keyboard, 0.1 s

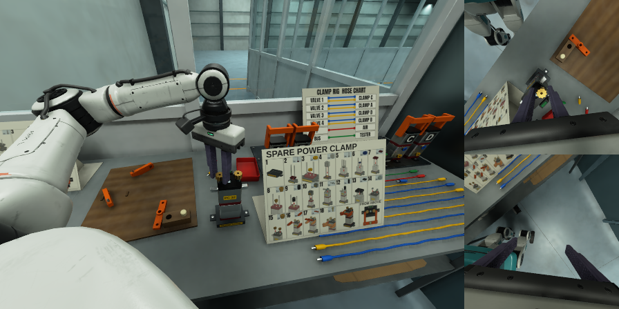R 363 211 -117, 0 100 0, 81 0 -59, 128. L -36 334 351, 0 100 0, -84 0 54, 33. Base. Head 36 36. Camera 539, 0 59 81, 100 0 0

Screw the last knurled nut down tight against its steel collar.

L> q12
